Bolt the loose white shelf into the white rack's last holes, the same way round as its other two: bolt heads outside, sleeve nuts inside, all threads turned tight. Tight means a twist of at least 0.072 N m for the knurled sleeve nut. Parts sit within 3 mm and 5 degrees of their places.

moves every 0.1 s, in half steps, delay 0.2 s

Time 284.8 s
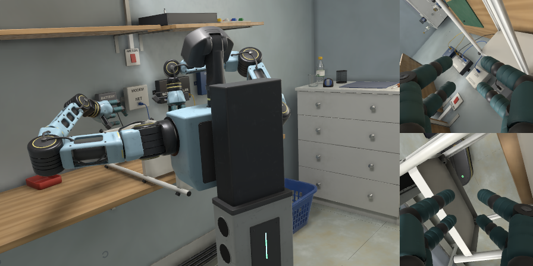C513 R474571610505598481472520594026t519479631i519521631m481521631r481479631e548517625 L415558619544534583426566513047t519533632i519470632m481480631r481520631e390562500

Lt500528493i500480497
Lt500528490i500480496
Lt500522491i500480495
Lt500516493i500484495
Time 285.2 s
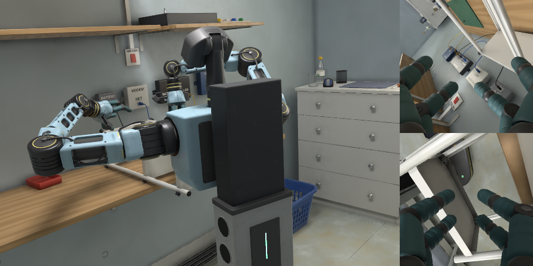C513 R474571610505598481472520594026t519479631i519521631m481521631r481479631e548517625 L415558619544534583426566513108t519570627i519446630m481482631r481518631e390562500

Lt500512494i500487496
Lt500510493i500491497
Lt500506495i500493498
Li500493498
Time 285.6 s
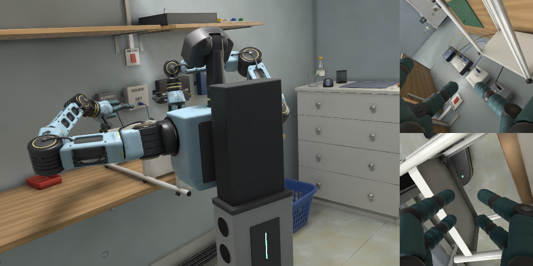C513 R474571610505598481472520594026t519479631i519521631m481521631r481479631e548517625 L415558619544534583426566513112t519589618i519429625m481482631r481518631e390562500

Li500494498
Li500494498
Li500494497
Li500494497
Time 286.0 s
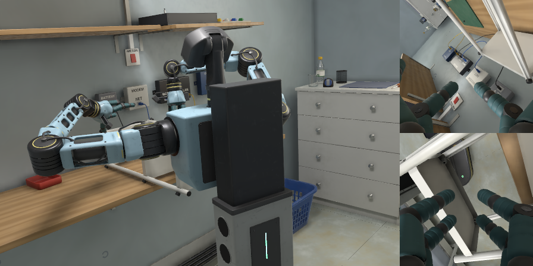C513 R474571610505598481472520594026t519479631i519521631m481521631r481479631e548517625 L415558619544534583426566513112t519590616i519422623m481482631r481518631e390562500

Li500494497
L504498499i500495497
Li500495497
Li500495497
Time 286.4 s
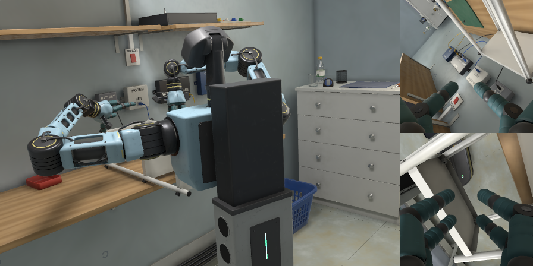C513 R474571610505598481472520594026t519479631i519521631m481521631r481479631e548517625 L415558619544534583426566513112t519590616i519414619m481482631r481518631e390562500

hold
Li500496497
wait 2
B501498500
B502491499
